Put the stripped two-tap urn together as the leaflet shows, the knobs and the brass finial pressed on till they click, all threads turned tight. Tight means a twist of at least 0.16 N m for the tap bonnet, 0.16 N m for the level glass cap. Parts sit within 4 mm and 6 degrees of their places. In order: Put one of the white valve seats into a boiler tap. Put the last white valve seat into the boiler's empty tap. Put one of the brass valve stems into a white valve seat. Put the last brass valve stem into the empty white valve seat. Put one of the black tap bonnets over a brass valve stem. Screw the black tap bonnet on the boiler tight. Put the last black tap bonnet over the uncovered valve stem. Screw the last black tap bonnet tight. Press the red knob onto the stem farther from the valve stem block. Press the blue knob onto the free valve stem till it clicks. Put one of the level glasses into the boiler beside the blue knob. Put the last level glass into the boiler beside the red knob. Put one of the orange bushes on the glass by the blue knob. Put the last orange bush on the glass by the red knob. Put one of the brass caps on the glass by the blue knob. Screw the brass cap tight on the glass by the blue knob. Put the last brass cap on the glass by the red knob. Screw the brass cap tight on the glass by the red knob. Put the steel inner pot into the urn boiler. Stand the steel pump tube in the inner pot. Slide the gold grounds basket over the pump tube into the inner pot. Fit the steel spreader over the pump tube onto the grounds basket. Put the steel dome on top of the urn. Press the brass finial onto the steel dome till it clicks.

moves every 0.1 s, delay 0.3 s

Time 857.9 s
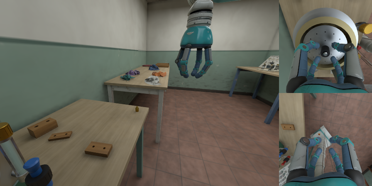C521 R541516334500600499563499422033t500477623i523500623m500523623r477500623e611459316 L392520288500600503586499551049t500532623i531500623m500469623r469500623e375475217

L484488472499500499500
L478495463
L472503456500499500500
L467509450
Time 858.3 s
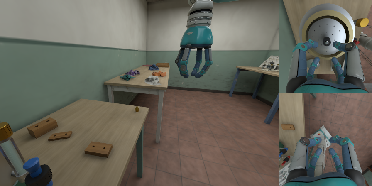C521 R541516334500600499563499422033t500477623i523500623m500523623r477500623e611459316 L389511283500600503586499551054t500534623i534500623m500466623r466500623e373471214

L466514449
L466517450499499499500
L465521450
L465523451
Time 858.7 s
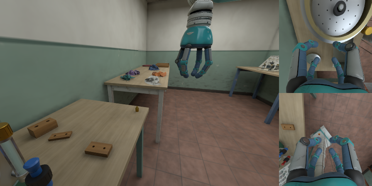C521 R541516334500600499563499422033t500477623i523500623m500523623r477500623e611459316 L376514263500600502586499552054t500534623i534500623m500466623r466500623e368470193

L465525452500499500500
L465527453
L466528455499499500500
L466530457
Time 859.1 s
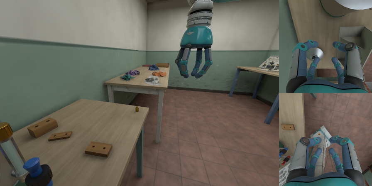C521 R541516334500600499563499422033t500477623i523500623m500523623r477500623e611459316 L358526238501600501585499553054t500534623i534500623m500466623r466500623e370467166

L466532457500499500500
L466533458500499501500
L466534459500499501500
L469534462
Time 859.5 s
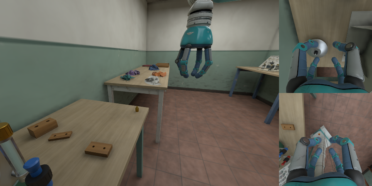C521 R541516334500600499563499422033t500477623i523500623m500523623r477500623e611459316 L345538221501600500584499554054t500534623i534500623m500466623r466500623e372465157

L473532468
L477528474
L483523480499499501500e497511505
L489519486
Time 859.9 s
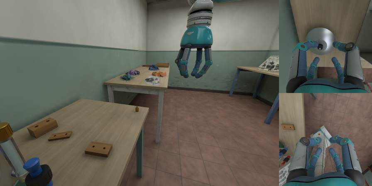C521 R541516334500600499563499422033t500477623i523500623m500523623r477500623e611459316 L331553203501600500584499554054t500534623i534500623m500466623r466500623e373468154

L494513493
L498509496500500500500
L500504499
hold
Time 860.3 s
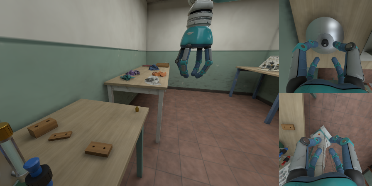C521 R541516334500600499563499422033t500477623i523500623m500523623r477500623e611459316 L324563195500600500583500555054t500534623i534500623m500466623r466500623e372473155

hold
hold
hold
L500503500t500494500i495500500m500505500r505500500
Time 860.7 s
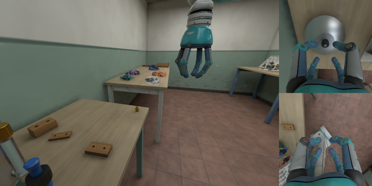C521 R541516334500600499563499422033t500477623i523500623m500523623r477500623e611459316 L324565195500600500584500555054t500534623i534500623m500466623r466500623e372475156

L500508500
L501516500t500494500i495500500m500505500r505500500
L501521500t500494500i495500500m500505500r505500500
L500521500t500494500i495500500m500505500r505500500
L500517500t500494500i495500500m500505500r505500500
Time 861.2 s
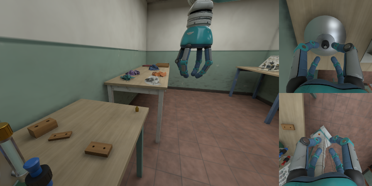C521 R542515337500600499562499422033t500477623i523500623m500523623r477500623e611458318 L323567199500600500584500554045t500528623i530500623m500470623r469500623e371475160

L500512499t500494500i495500500m500505500r505500500
L500506499t500494500i495500500m500505500r505500500
L500502499t500494500i495500500m500505500r505500500
Lt500500499i495500500m500506500r505500500
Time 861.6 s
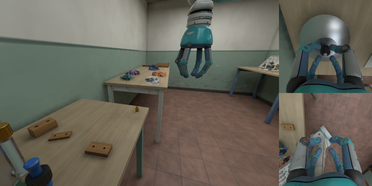C521 R541516334500600499563499422033t500477623i523500623m500523623r477500623e611459316 L324577195501600500584500555033t500521623i525500623m500475623r475500623e371482158

Lt500501499i494500500m500503500r505500500
Li499500500m500501499r505500500
Lt500493498i491500496m500509496r508500497
L501499500t500482491i475500485m500526485r524500486
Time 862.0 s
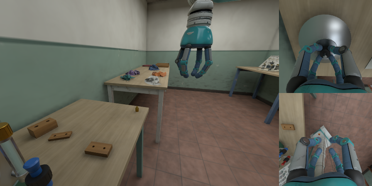C521 R542515337500600499562499422033t500477623i523500623m500523623r477500623e611458318 L323577199500600500584500554026t500519624i520500624m500480624r480500623e370483162

L501499500501500500500t500477487i468500478m500532479r530500479
Lt500479487i469500479
Li470500480
Lm500530480r528500481
L500497500
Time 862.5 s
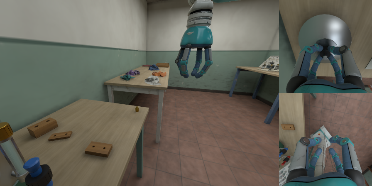C521 R541516334500600499563499422033t500477623i523500623m500523623r477500623e611459316 L324578195500600500583500555022t500516623i518500623m500482623r483500623e371484159

L500493500
L500488500
L501479501
L504469504t500478486i469500478m500532478r530500479
L508460509t500476484i466500474m500535474r533500475
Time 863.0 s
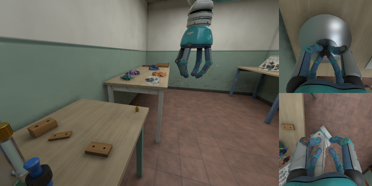C521 R541516334500600499563499422033t500477623i523500623m500523623r477500623e611459316 L324577195500600500584499555021t500516622i518500623m500482623r483500623e371483158

L511454514t500473481i463500470m500538470r536500471
L515448519t500472480i462500468m500539468r537500469
L518444524i462500469
L521446526
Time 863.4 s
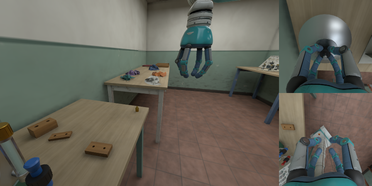C521 R541516334500600499563499422033t500477623i523500623m500523623r477500623e611459316 L326563198500600500584500555021t500516622i517500623m500482623r483500622e372475156

L522447528499499500500
L523449530
L524450532
L526453534
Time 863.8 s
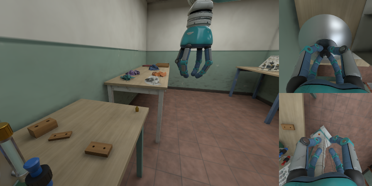C521 R541516334500600499563499422033t500477623i523500623m500523623r477500623e611459316 L335540209500600500583500555021t500516622i517500622m500482622r483500622e374464153

L528455536500499499500
L529458537
L530460539500499500500e491503531
L531464541e492500536
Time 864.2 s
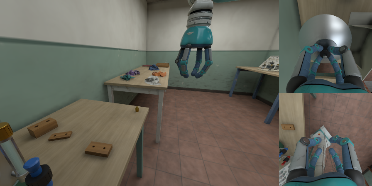C521 R541516334500600499563499422033t500477623i523500623m500523623r477500623e611459316 L347517226500600500582500557021t500516622i517500622m500482622r483500622e373462159

L533467542e493501542
L534470544
L535474546500499500500i462499469r537499470
L536479547e503492549
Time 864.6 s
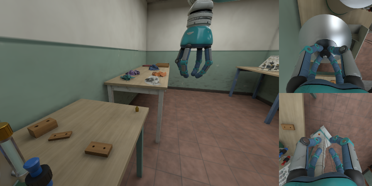C521 R541516334500600499563499422033t500477623i523500623m500523623r477500623e611459316 L359503242500600500582500558021t500516622i517500622m500482622r483500622e370462170

L536484546e509481548
L535489544e511486545
L534493542e513493546
L529499536
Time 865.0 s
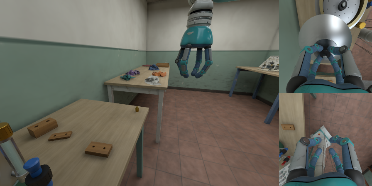C521 R541516335500600499563499422033t500477623i523500623m500523623r477500623e611459316 L374494263500600500581500558021t500516622i517500622m500482622r483500622e369461191

L524502530
L518505522
L512507514i462499470r536499471
L506507507i462499470r536499471
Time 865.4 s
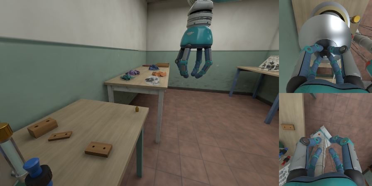C521 R541516334500600499563499422033t500477623i523500623m500523623r477500623e611459316 L387493281501600499581500558021t500516622i517500622m500482622r483500622e374457211

L502505502i462499470r536499471
L501502499i462499470r536499471
L501499499500500501500i462499470r536499471
L501498499i462499470r536499471
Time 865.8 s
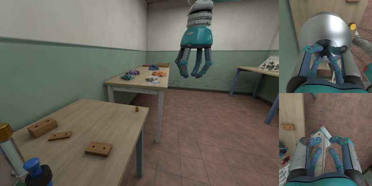C521 R541516334500600499563499422033t500477623i523500623m500523623r477500623e611459316 L392496287501600500581500558021t500516622i517500623m500482622r483500622e377459218

Li462499470r536499471
Li462499470r536499471
Li462499470r536499471
Li462499470r536499471
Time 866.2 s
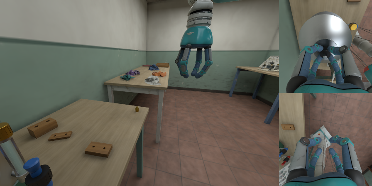C521 R541516334500600499563499422033t500477623i523500623m500523623r477500623e611459316 L392497287500600500581500558021t500516622i517500623m500482622r483500622e377459218

Li462499470r536499471
Li463498470r536498471
L501500499i463498470r536498471
L502502500i463498470r536498471
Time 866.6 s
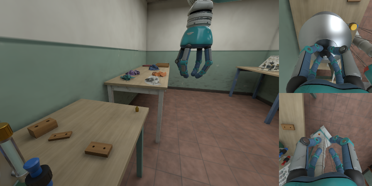C521 R541516334500600499563499422033t500477623i523500623m500523623r477500623e611459316 L392497287500600500581500558021t500516622i517500623m500482622r483500622e377460218

L502503501i463498470r536498471
L502503501t500472479i463498470r536498471
L502503500i463498470r536498471
L501503499i463498470r536498471
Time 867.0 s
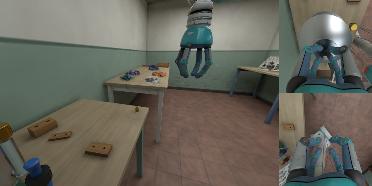C521 R541516334500600499563499422033t500477623i523500623m500523623r477500623e611459316 L392498287500600500581500558021t500516622i517500622m500482622r483500622e377460218

L500504499i463498470m500539467r536498471
L500504499i463498470r536498471
L501503499i463498470r536498471
L501503499i463498470r536498471
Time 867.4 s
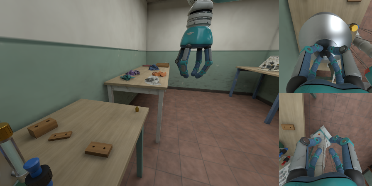C521 R541516334500600499563499422033t500477623i523500623m500523623r477500623e611459316 L392501288500600500581500558021t500516622i517500622m500482623r483500622e377461219

L501502499i463498470r536498471
L501501499i463498470r536498471
L501501499i463498470r536498471
L501501499i463498470r536498471
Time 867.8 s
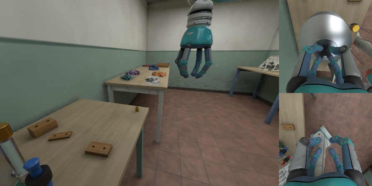C521 R541516334500600499563499422033t500477623i523500623m500523623r477500623e611459316 L392503288500600500581501558021t500516622i517500622m500482622r483500622e377463219

L500501499i463498470r536498471
L500501499i463498470r536498471
L501502499i463498470r536498471
L501503499i463498470r536498471
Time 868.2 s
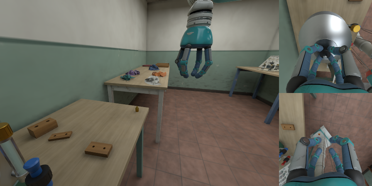C521 R541516334500600499563499422033t500477623i523500623m500523623r477500623e611459316 L392505288500600500581500558021t500516622i517500622m500482622r483500622e377463219

L501503499i463498470r536498471
L501503499i463498470r536498471
L500503499i463498470r536498471
L500503499i463498470r536497471
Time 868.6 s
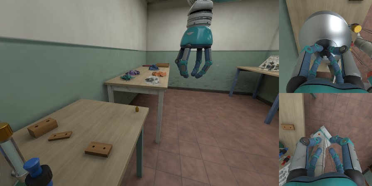C521 R541516334500600499563499422033t500477623i523500623m500523623r477500623e611459316 L392507288500600500581501558021t500516622i517500622m500482622r483500622e376464218

L501503499i463497470r536497471
L501503499i463497471r536497472
L501503499i463497471r536497472
L500502499i463497471r536497472
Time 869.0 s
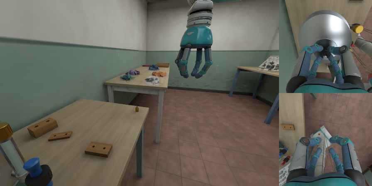C521 R541516334500600499563499422033t500477623i523500623m500523623r477500623e611459316 L392509288500600500581500558021t500516622i517500622m500482622r483500622e376465218

L500501499i463497470r536497471
L501498499i463497471m499540467r536497472
Li463497471m499540467r536497472
Li463497471r536497472
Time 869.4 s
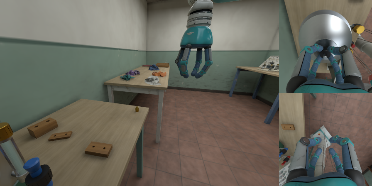C521 R541516334500600499563499422033t500477623i523500623m500523623r477500623e611459316 L392511288500600500581500558021t500516622i517500622m500482622r483500622e376466218

Li463497471r536497472
Li463497470m499540466r536497471
L500498499i463497471m499540466r536497471
Lt500483490i477498487m499526485r523498487
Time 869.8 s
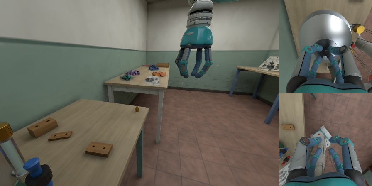C521 R541516334500600499563499422033t500477623i523500623m500523623r477500623e611459316 L392511288500600500581500558021t500516622i517500622m500482622r483500622e376466218

Lt500498499i497500499m500503499r503500499
Lt500501500i501500500m500499500r499500500
Lt500502500i502500500m500498500r498500500
Lt500503499i503500499m500497499r497500499
Lt500505500i505500500m500495500r495500500
Lt500506500i505500500m500495500r494500500
Lt500504501
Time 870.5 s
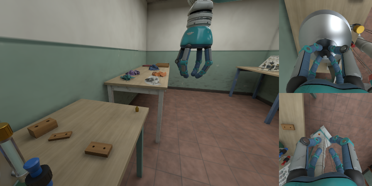C521 R541516334500600499563499422033t500477623i523500623m500523623r477500623e611459316 L392510288500600500581500558027t500519623i520500623m500479623r480500623e376466218

Lt500502501r498500500
hold
Lt500501500
hold
hold
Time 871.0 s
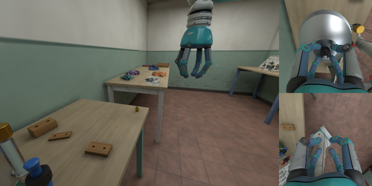C521 R541516334500600499563499422033t500477623i523500623m500523623r477500623e611459316 L392511288500600500581501558038t500525623i525500623m500474623r475500623e376466218

hold
L501494499
L501488499
L500480499
L500475498500499500500
L502476491500498500500
